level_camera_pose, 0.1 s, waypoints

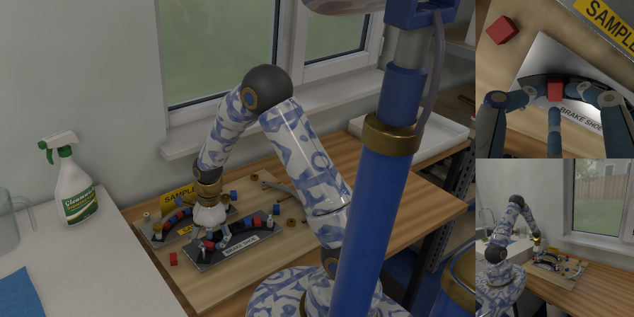R -66 843 856, 0 100 1, 79 -1 61, 33, tips 0 -24 147, 21 12 146, -21 12 146. Base. Camera 905, 1 55 83, 100 -1 0
R484711464500600501579499561033t500500500i500500500m500500500 B500500500

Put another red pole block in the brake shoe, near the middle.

R483708464500600501579499561032t500499499m499501500
